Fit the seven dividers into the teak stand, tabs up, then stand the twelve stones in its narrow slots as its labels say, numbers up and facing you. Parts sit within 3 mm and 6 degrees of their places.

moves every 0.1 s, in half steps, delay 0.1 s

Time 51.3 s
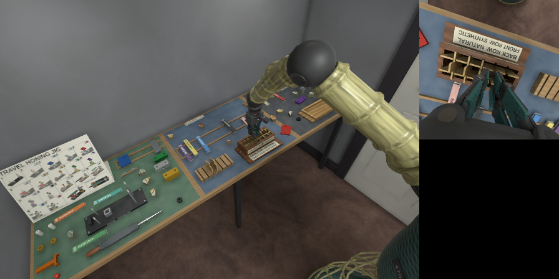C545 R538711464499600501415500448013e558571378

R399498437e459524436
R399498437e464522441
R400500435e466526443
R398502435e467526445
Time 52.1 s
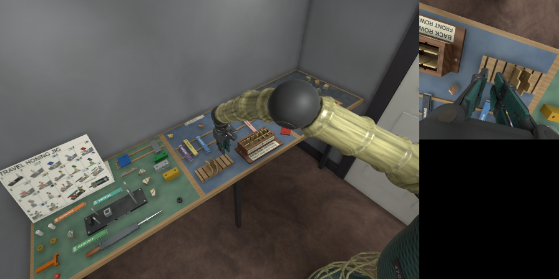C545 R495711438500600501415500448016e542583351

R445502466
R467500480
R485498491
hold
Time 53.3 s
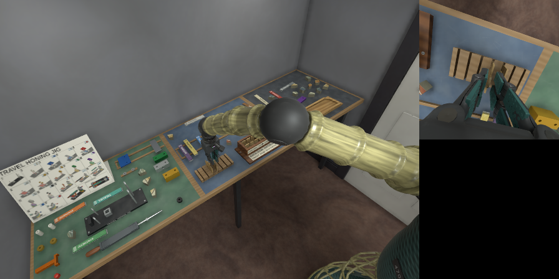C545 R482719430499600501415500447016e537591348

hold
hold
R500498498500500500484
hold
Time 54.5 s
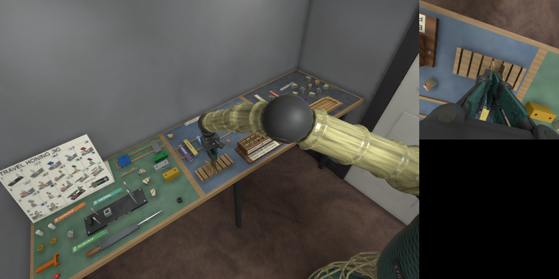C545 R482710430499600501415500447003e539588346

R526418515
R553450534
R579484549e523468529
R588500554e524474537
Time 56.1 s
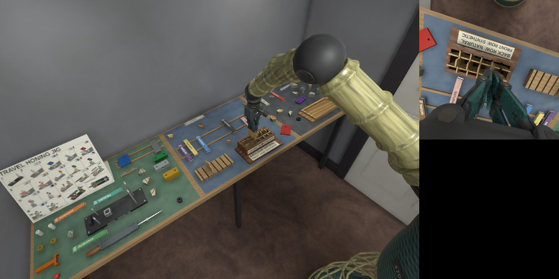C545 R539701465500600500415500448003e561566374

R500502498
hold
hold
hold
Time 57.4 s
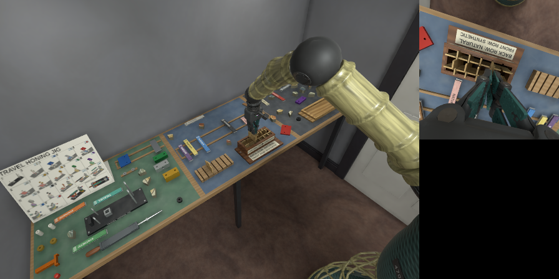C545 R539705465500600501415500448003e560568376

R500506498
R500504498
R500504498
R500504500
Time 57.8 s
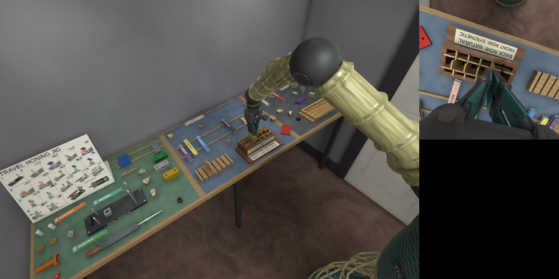C545 R539706465500600501415500448003e560569376

R500504500
R500504500
R500504498e498504502
R500502498e498502500
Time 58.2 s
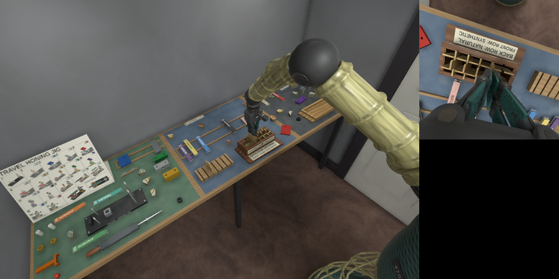C545 R539708465500600501415500448003e560569377

Re498500500
hold
hold
R500512498
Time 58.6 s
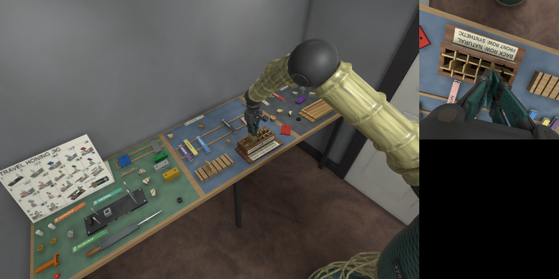C545 R539708465500600501415500448003e559570377

R500526498
R500536500500500502500e493520515
R500538500e493520517
R500534500
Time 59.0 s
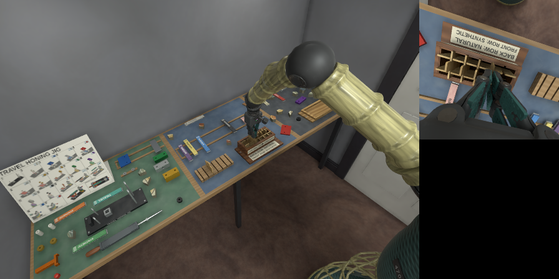C545 R539713465500600501415500448003e558572379

R500526498
R500514498
hold
hold
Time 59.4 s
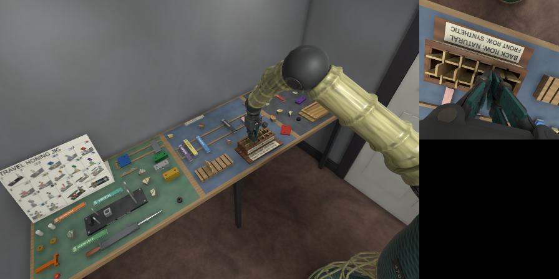C545 R539719465499600500415500448003e557575382

R500500500500500500510
R500500500500500500506
hold
hold
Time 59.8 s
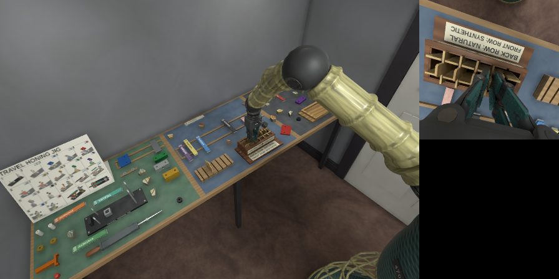C545 R539718465499600500415500448013e557575382

R500492498
R500474498
R484462489
R453464469
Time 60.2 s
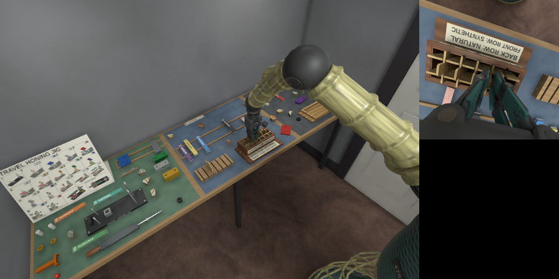C545 R539717465499600500415500448012e558574381

R423476452500498498504
R407490443e459518434
R401498438500500500500e457524433
R399500437e462526438
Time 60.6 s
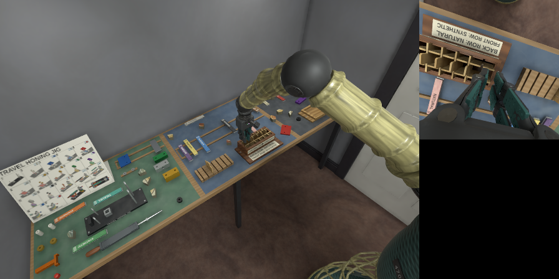C545 R524711456500600501415500447016e553574369

R401500438e466526443
R401500438
R399500437
R399500439
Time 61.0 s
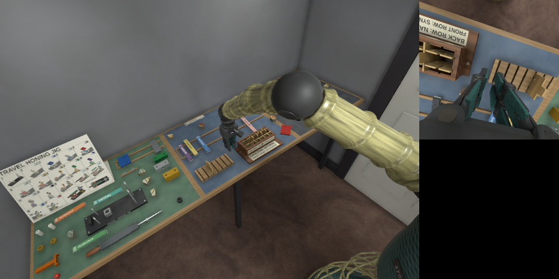C545 R503711443500600501415500447016e545580356

R405500440e474534453
R412500446
R431500455
R452498471
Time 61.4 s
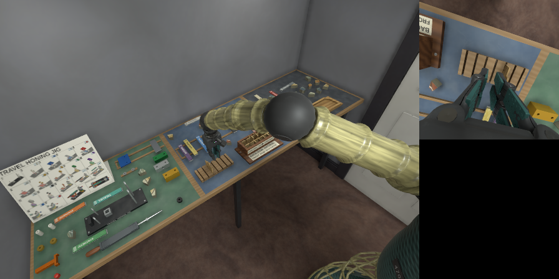C545 R482711430500600501415500447016e539587346

R474498485
R491500494
hold
hold
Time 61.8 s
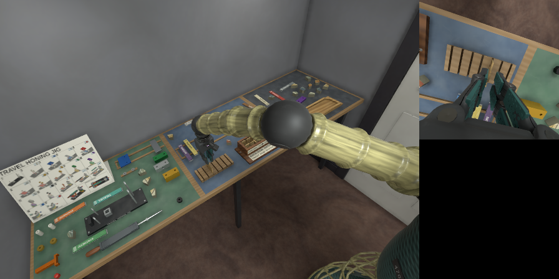C545 R475711425500600501415500447016e537589344

hold
R502508500
R502520500
R500530500
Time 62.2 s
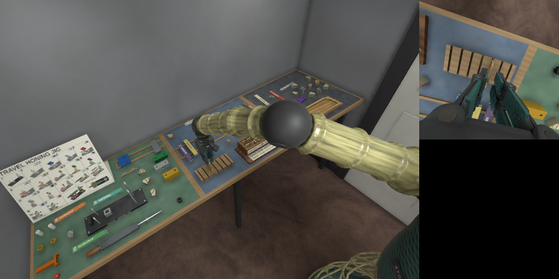C545 R475713425499600500415500447016e537590344

R500532500
R500526500
R500520500e492516497
Re493512495
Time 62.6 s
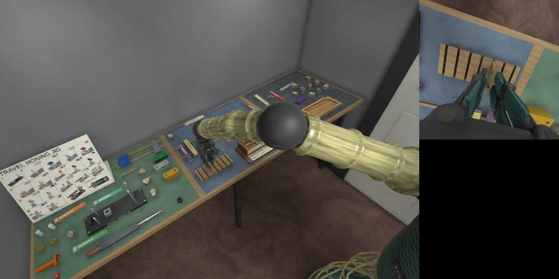C545 R475719426499600500415500447016e536593346

hold
R500498500
R500500500502500500484
R500500500
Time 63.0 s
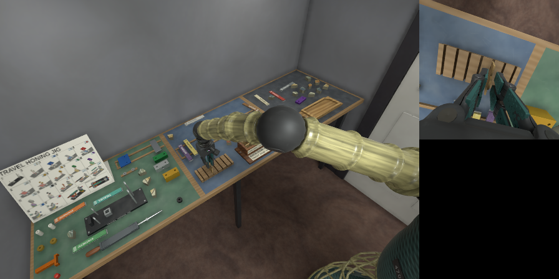C545 R475720426499600501415500447016e535594345

R500498498
hold
R500496500
R500484500
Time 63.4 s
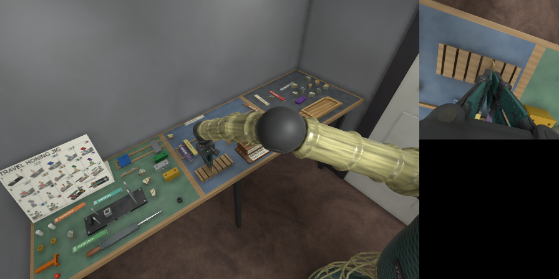C545 R475720426499600501415500447003e535594345

R500466500
R502438498
R504418499
R513410506
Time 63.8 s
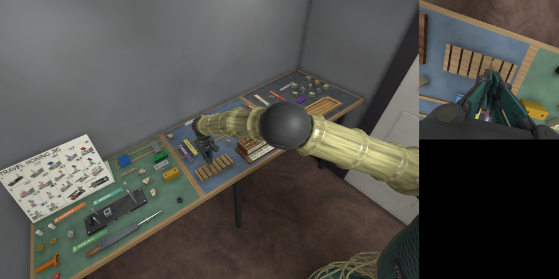C545 R475710426499600501415500447003e537590343

R528418515e525454494
R553450532e523462508
R575482546e524468527
R588500554e524470539
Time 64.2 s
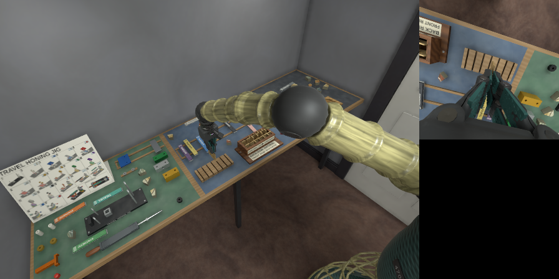C545 R484696431499600501415500447003e543580343

R589500557e524472539
R590500553e525474541
R588500552e525476543
R590500553e526478545
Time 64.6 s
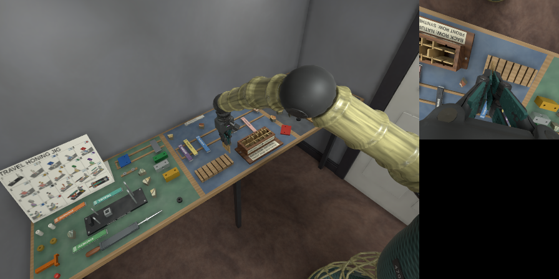C545 R503697443499600501415500447003e548573351

R588500554e528478546
R588502552e528482548
R586500552e528484548
R573508544
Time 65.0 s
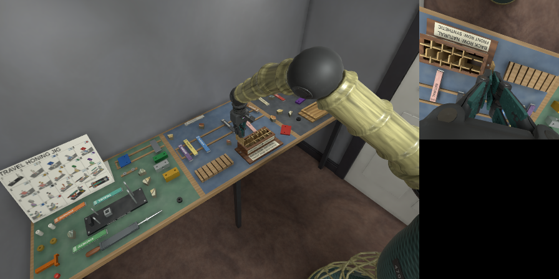C545 R522697455499600501415500447003e555568362

R557518535
R531522520500500498500
R509522504
R500514498
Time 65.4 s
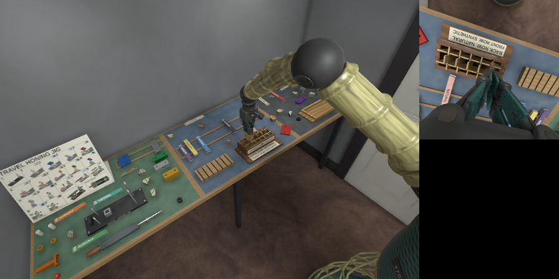C545 R532701461500600501415500447003e559567370

hold
hold
hold
R498502500
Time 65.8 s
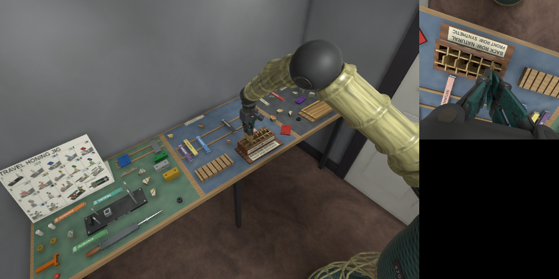C545 R532702461500600501415500447003e558568371

R498506500
R500506500
R500506498
R500506498
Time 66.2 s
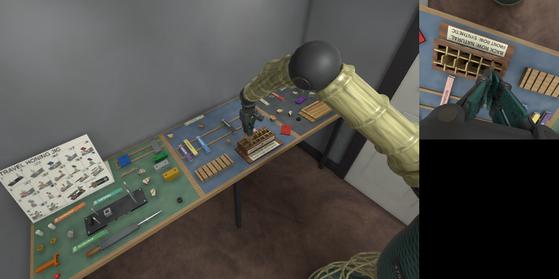C545 R532703461500600501415500447003e558568371

R500506498
R500506498
R500506498
R500506500
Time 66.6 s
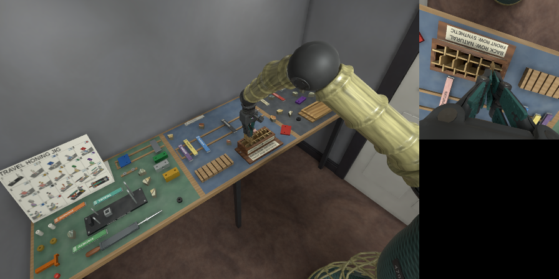C545 R532705461500600501415500447003e558569372

R500504500
R500504498
R500504498
R500504498
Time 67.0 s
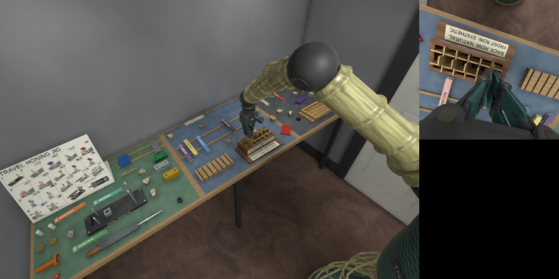C545 R532706461500600501415500447003e557570373

R498504500
R500504500
R500504500
hold
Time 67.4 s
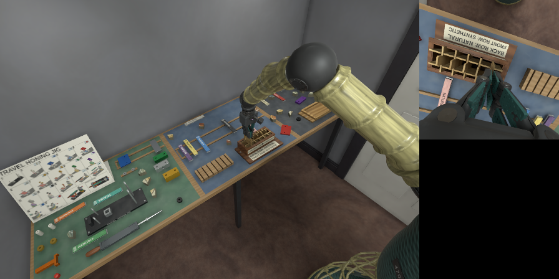C545 R532708461500600501415500447003e557570373

hold
hold
hold
R500514498
R500528498e490516510
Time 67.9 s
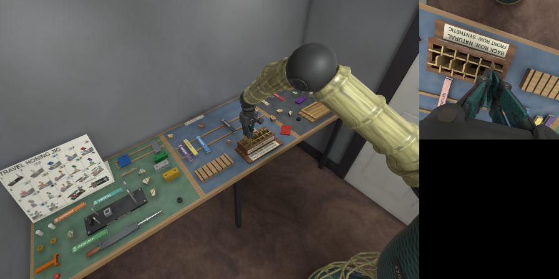C545 R532708461500600501415500447003e557570373

R500536500e490520512
R500536500e491520515
R500532498e493518515
R500526498e494514513
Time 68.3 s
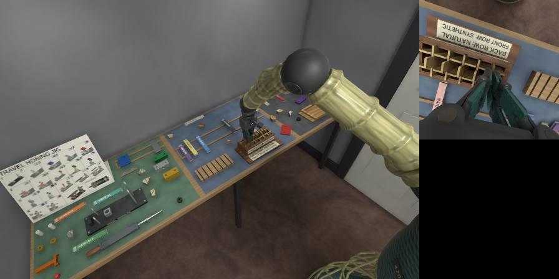C545 R532716461500600501415500447003e555574376

R500516498e497510508
Re500504502
hold
hold
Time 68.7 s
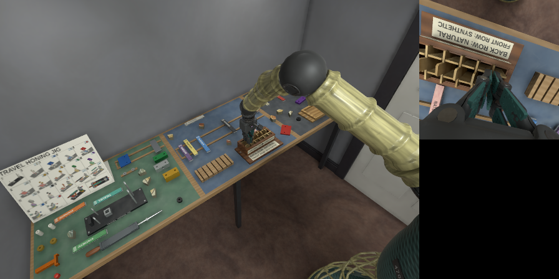C545 R532719461500600501415500447003e554576377

hold
hold
hold
hold
R500500498500502500510
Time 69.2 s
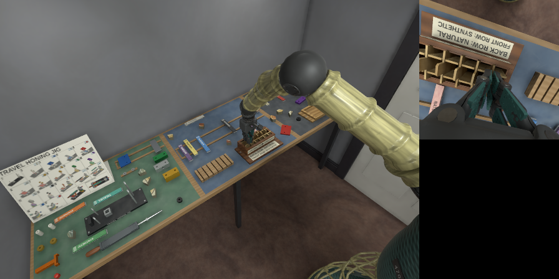C545 R532719461500600501415500447003e554576377

R500500498500502500506
hold
R500500500
hold
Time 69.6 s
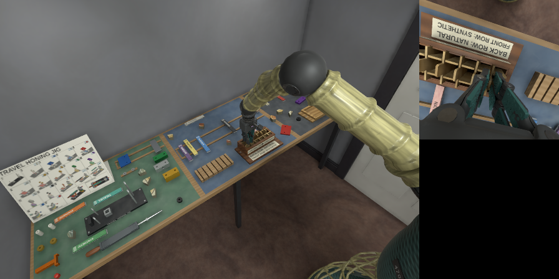C545 R532719461500600501415500448012e554576377

R500486500
R500468500
R483464503492512497500
R462476509485532491526
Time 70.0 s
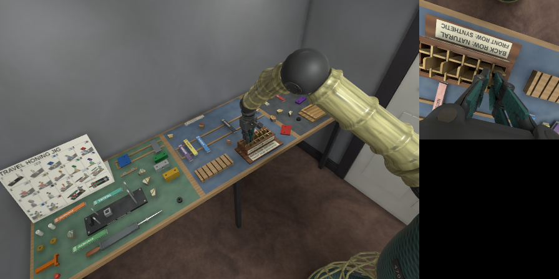C545 R532714461500600500414500449012e555574376

R444492516478546486500e456568508
R438504519474554487500e461578527
R444506518475558491500
R449506515475560493500
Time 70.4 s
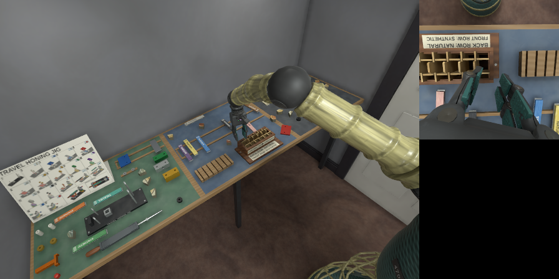C545 R520713465506598483402502481038e548586378

R450504516474560497500
R449506515473560501500
R450508516473562503500e517538562
R454512516475560506500e518536558
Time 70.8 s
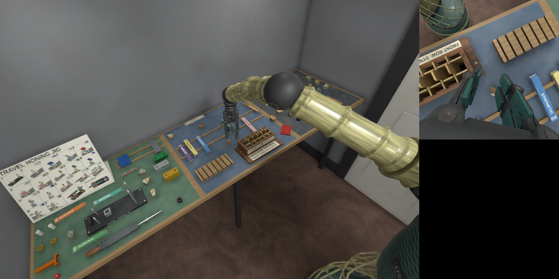C545 R509714468496593464403505525038e548597390

R456514517476556510500e523528555
R461514515477552512500
R472514511482542511500
R480510509488528508500
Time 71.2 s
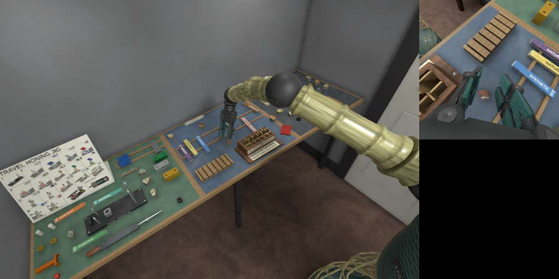C545 R500718471474585454420508559038e552604401

R489504504495514505500
R496500499498506502500
hold
hold
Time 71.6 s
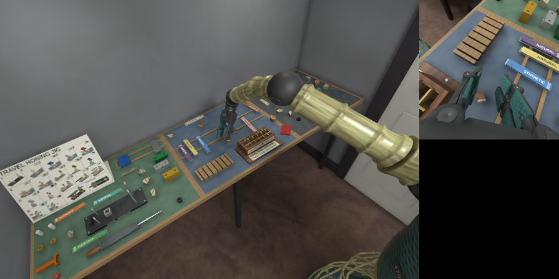C545 R498719472468582453426509566038e554605405

hold
R502482502504500501500
R503460505508500499500
R505430505513498496500e497452463
R507412505517498495500e495442450
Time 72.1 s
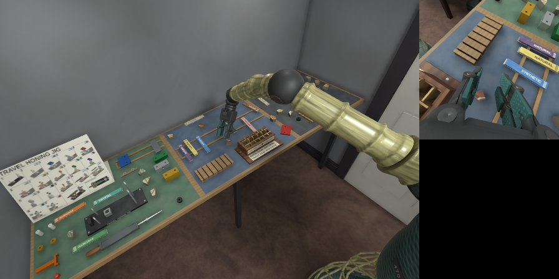C545 R498715473468583455426507567038e554601404

R507404507519500493500e497440447
R508410510518500493500e501446451
R506432509513500496500e500462464
R503458505509500497500e500476478
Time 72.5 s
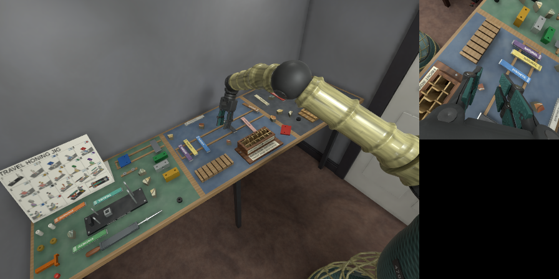C545 R500696475471590467426501567038e554589393

R502482502
hold
R500500498
hold
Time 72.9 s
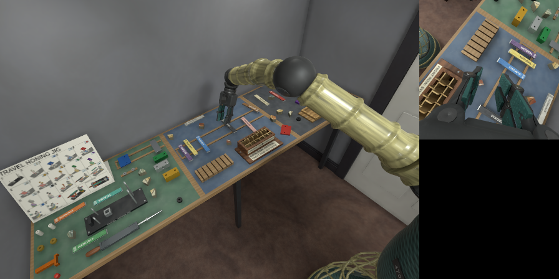C545 R500690476472591470426499567038e554586390

hold
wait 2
R498498498
hold
hold
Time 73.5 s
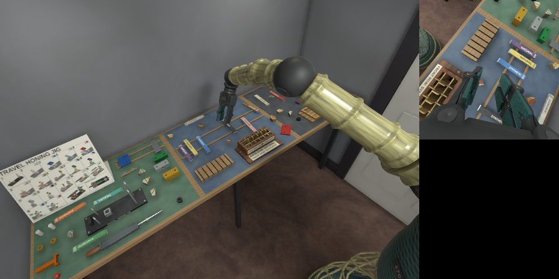C545 R500690476472591470426500567038e554586390

hold
R500496498
R500488498e500490498
R500476498e498478498
R500464498e498466500
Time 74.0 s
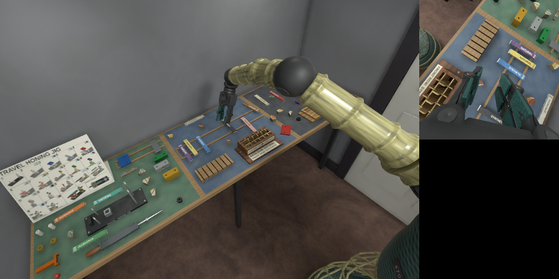C545 R500689475472591470426500567038e554585390

R502456498e500458500
R502448498e502452498
R500446498e502452498
R500452498e502454500
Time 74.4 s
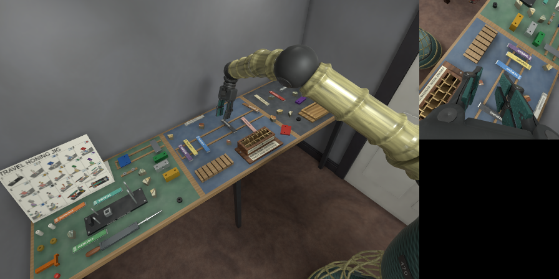C545 R500680475472591470426499567038e554576390

R500456498e500458500
R500458500e500458500
R500456500e500458500
R500456498e500458500
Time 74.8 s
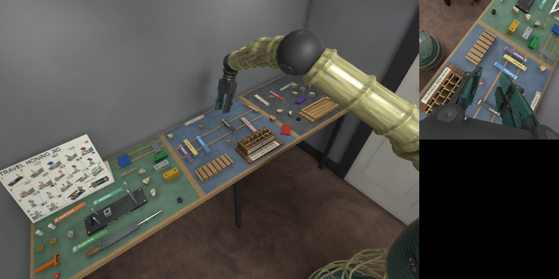C545 R500670475472591470426499567038e554567390

R500460498e500460500
R500460498e500460500
R500458498e500458500
R500454498e500456500
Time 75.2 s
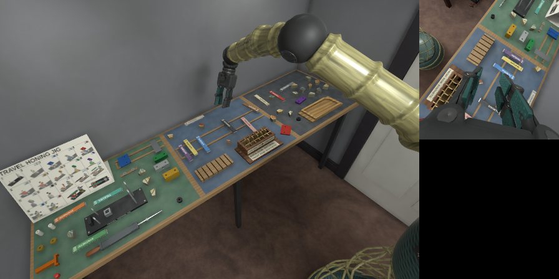C545 R500661475472591470426499567038e554558390

R500454498e500456500
R500456498e500458500
R500460498e500460500
R500460500e500460500
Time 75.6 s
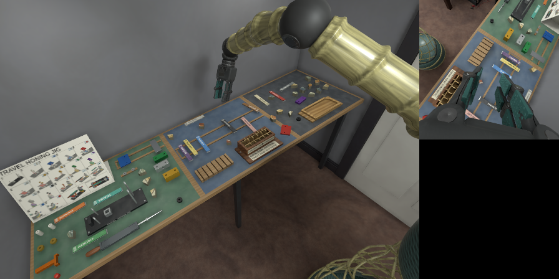C545 R500652475472591470426499567038e554548390

R500462500e498462502
R500470498e498466502
R500484498e498480502
hold
